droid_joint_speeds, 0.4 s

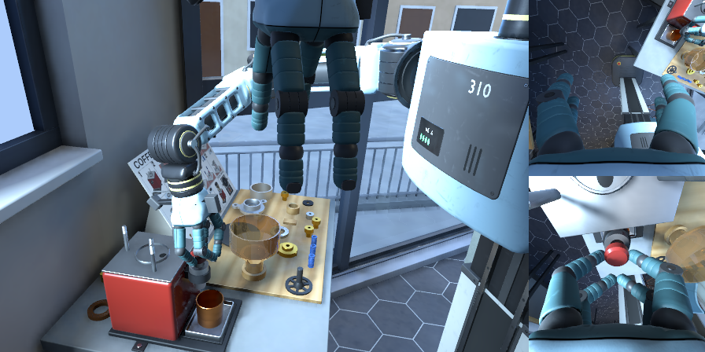R joints 83 40 -101 91 -83 78 -12, 456 -159 172, -20 9 -98, -48 -88 2, 27, tips 19 -21 130, 19 21 131, -19 7 127, -19 -8 126. L joints 142 43 -109 107 -49 97 -30, 383 152 506, 0 0 -100, 0 -100 0, 112, tips 19 66 131, 19 -66 131, -19 -66 131, -19 66 131. Torso joints 785. Base. Camera 460 435 605, -17 -89 -42, -98 17 3

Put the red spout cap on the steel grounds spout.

[-0.03, -0.01, -0.01, -0.02, -0.02, -0.03, -0.01, 0.90, 0.000, 0.000, 0.000, 0.000, 0.000, 0.000, 0.000, 0.000, 0.000, 0.000, 0.000, 0.000, 0.00, 0.00, 0.00, 0.00, 0.00, 0.00, 0.00, 0.00, 0.000, 0.000, 0.000, 0.000, 0.000, 0.000, 0.000, 0.000, 0.000, 0.000, 0.000, 0.000, 0.000, 0.000, 0.000, 0.000]
